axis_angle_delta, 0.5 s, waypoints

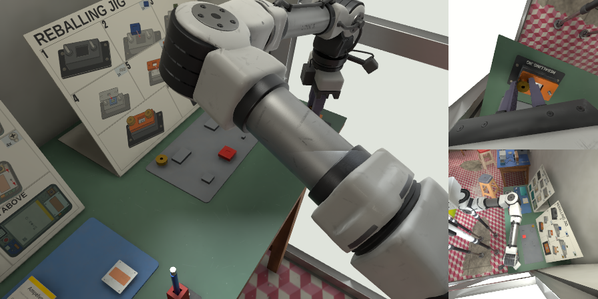R 494 -448 49, 1 0 -100, -50 87 -1, 24. Base. Camera 397 197 546, 31 -62 -72, -88 -48 3

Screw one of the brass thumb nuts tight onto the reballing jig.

position: 0.0 0.1 0.0; rotation: 0.00 0.00 -1.00 69.7; gripper: 1.4
base: 0.0 0.0 0.0
